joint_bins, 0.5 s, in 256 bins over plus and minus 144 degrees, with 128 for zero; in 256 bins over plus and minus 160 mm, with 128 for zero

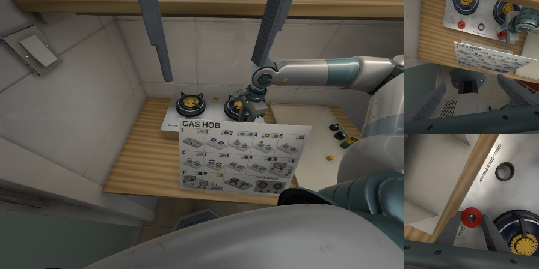R joints 94 63 -98 128 -92 85 156, 467 -317 104, 0 1 -100, 100 -2 0, 50. L joints 130 2 -69 99 -46 101 -71, 309 -95 495, -1 -1 -100, 0 -100 1, 128. Torso joints 670. Base. Camera 126 -23 586, 58 -16 -80, -27 -96 0

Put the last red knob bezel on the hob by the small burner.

128 128 126 128 126 126 128 75 128 128 128 128 128 128 128 255 126 128 128 128
